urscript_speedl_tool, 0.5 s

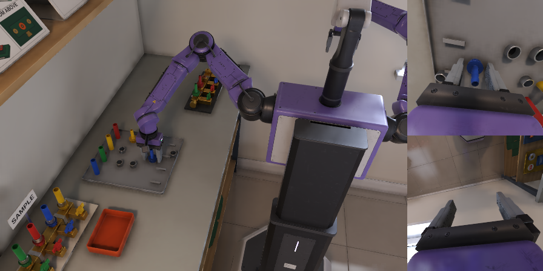R 582 755 1350, 0 100 0, -97 0 26, 94. L -213 1023 975, 0 100 0, -98 0 21, 50. Base. Camera 1046, 0 68 73, 100 1 0

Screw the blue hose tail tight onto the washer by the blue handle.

speedl(in_tool([0.000, 0.000, 0.000, 0.00, 0.00, 0.00]), a=5) # right
rq_move(0) # right
speedl(in_tool([0.000, 0.000, 0.002, 0.01, 0.00, 0.00]), a=5) # left
rq_move(227) # left
set_base([0.000, 0.000, 0.000])
